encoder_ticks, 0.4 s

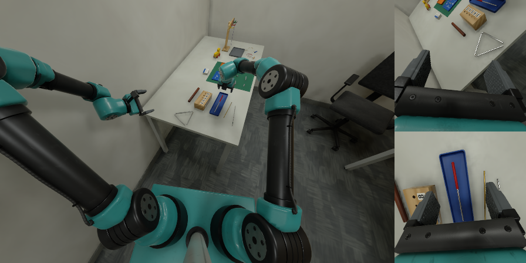R joints -7 61 59 138 -44 46, 830 -89 144, 41 -11 -90, -28 -96 -1, 81. L joints 29 19 120 88 45 -10, 518 342 254, 74 -55 -38, -64 -42 -64, 94. Camera 40 9 748, 55 7 -83, 13 -99 0
1963,2746,2722,3621,1547,2573,81,2380,2260,3409,3049,2556,1929,94

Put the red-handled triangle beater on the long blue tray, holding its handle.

1963,2745,2724,3622,1546,2572,94,2380,2260,3409,3050,2555,1928,94
